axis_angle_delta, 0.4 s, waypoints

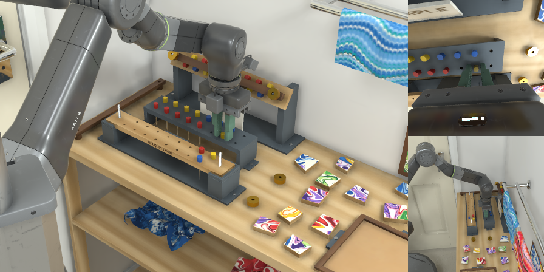R 367 -568 72, 0 0 -100, -91 -42 0, 20. Camera -747 37 944, 73 -37 -57, -44 -90 1

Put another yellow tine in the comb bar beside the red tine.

position: 0.0 0.0 0.0; gripper: 0.0
